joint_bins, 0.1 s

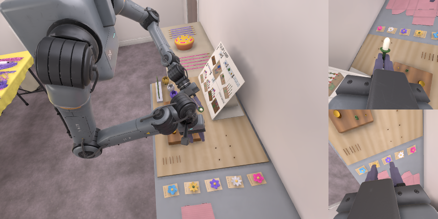R joints -21 -4 -2 129 -23 -96 -60, 340 -189 261, 22 3 -98, 97 -14 21, 36. L joints 40 44 -94 108 1 -22 21, 394 7 222, 42 -67 -61, -90 -23 -38, 7. Torso joints 648. Base. Camera 258 -642 928, -4 69 -72, 99 -8 -13

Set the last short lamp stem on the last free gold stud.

128 126 123 130 118 125 108 97 105 126 126 124 168 153 116 1 128 128 128 128
